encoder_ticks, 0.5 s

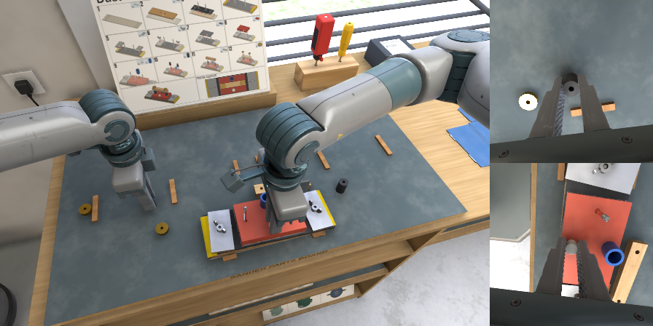R joints 77 17 -93 125 -104 91 20, 407 -4 81, 0 0 -100, 100 -4 0, 16. L joints 84 46 -103 111 79 -75 -26, 551 244 45, 0 0 -100, 100 -4 0, 20. Torso joints 761. Base. Camera 161 124 632, 59 -16 -79, -26 -96 0
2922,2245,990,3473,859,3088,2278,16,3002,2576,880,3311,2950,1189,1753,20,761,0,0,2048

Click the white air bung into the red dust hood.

2905,2246,976,3464,835,3079,2271,8,3001,2576,880,3308,2950,1190,1751,10,761,0,0,2048
